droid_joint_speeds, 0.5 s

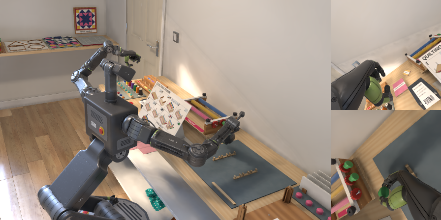R joints 64 67 -51 82 100 -74 92, 551 -348 896, 19 89 -41, 42 -45 -79, 25, tips 15 27 124, 24 67 125, 6 68 125, -10 43 56, -22 42 51. L joints 88 79 -37 109 90 -79 16, 440 358 1136, 40 -12 -91, -88 24 -42, 16, tips 17 -26 107, 17 -69 108, 6 -44 74, -10 -40 66, -22 -39 60. Torso joints 279. Base. Camera -837 -1359 1857, 61 66 -44, 75 -66 6

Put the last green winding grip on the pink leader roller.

[-0.21, -0.40, 0.20, -0.50, 0.49, 0.26, -0.40, 0.89, 0.000, 0.000, 0.000, 0.000, 0.000, 0.000, 0.000, 0.000, 0.000, 0.000, 0.000, 0.000, 0.000, 0.000, 0.000, 0.00, 0.00, 0.00, 0.00, 0.00, 0.00, 0.00, 0.84, 0.000, 0.000, 0.000, 0.000, 0.000, 0.000, 0.000, 0.000, 0.000, 0.000, 0.000, 0.000, 0.000, 0.000, 0.000, 0.000, 0.000, 0.000, 0.000]
